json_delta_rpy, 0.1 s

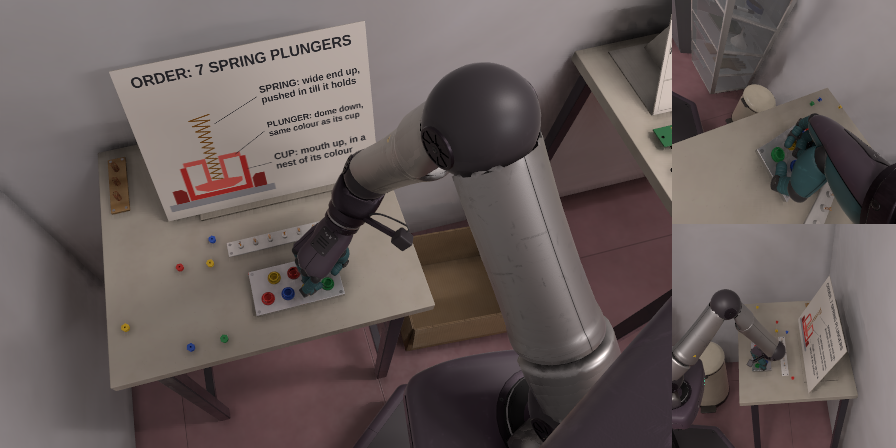R 346 273 18, 0 0 -100, -61 79 0, 12, tips 17 28 106, 17 66 108, 6 43 74, -10 40 66, -21 39 59. Base. Camera -7 271 898, 47 -3 -88, -10 -100 -2

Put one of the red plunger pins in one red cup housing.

{"arm": {"position": {"x": 15.4, "y": -5.0, "z": 2.6}, "rotation": {"roll": 0.0, "pitch": 0.0, "yaw": -4.2}}}
